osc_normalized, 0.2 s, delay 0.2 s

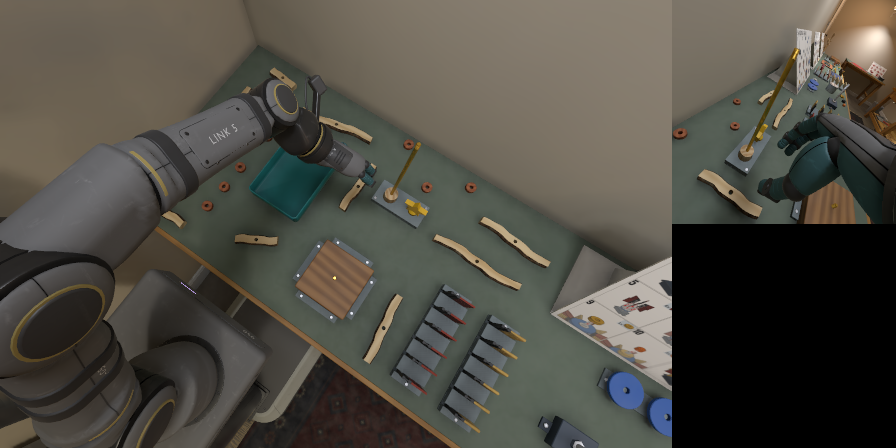R 551 -26 188, 30 0 -95, -2 -100 0, 43, tips 13 12 105, 18 67 105, 4 67 105. Base. Camera 333 -130 729, 19 13 -97, 56 -83 0

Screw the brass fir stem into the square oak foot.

[0.037, -0.074, -0.134, -0.014, -0.040, -0.223, -0.07, 0.000, 0.000, 0.000, 0.000, 0.000, 0.000, 0.000, 0.000, 0.000, 0.000, 0.000, 0.000]
